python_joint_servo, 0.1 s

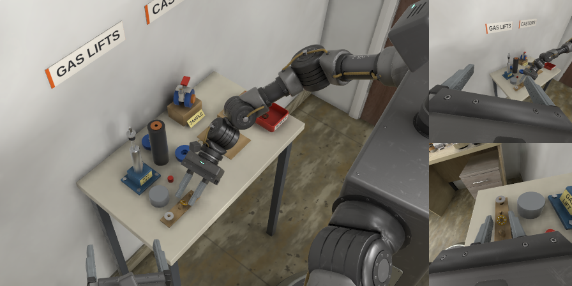R joints 57 15 -94 68 -19 18 -131, 538 82 30, 3 88 -47, 100 -3 0, 35. L joints -32 60 52 131 -42 15 -119, 426 401 368, 75 -64 -20, -67 -70 -26, 110. Torso joints 736. Camera 64 642 1179, 35 -52 -78, -84 -55 -1
right.servo_j([1.002, 0.258, -1.648, 1.195, -0.329, 0.314, -2.291])
right.gripper.move(0.035)
left.servo_j([-0.567, 1.042, 0.902, 2.290, -0.741, 0.266, -2.068])
left.gripper.move(0.110)
torso.move(0.736)

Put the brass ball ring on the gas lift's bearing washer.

right.servo_j([0.995, 0.247, -1.652, 1.173, -0.324, 0.324, -2.299])
